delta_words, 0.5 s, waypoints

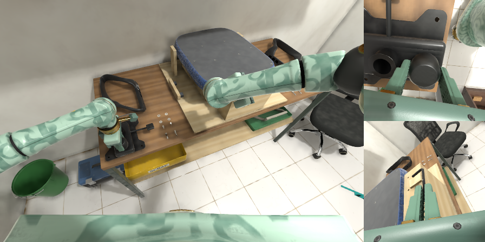R 273 390 425, 80 36 47, 28 46 -84, 4. L -256 567 292, -4 100 1, 24 2 -97, 47. Base. Head 0 54. Camera 1447, 0 81 58, 100 0 0

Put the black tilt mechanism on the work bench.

R right 6 down 24 away 44 tipaway 4 cw 1 tipright 2 close 4 L right 1 down 5 away 1 tipaway 1 close 10
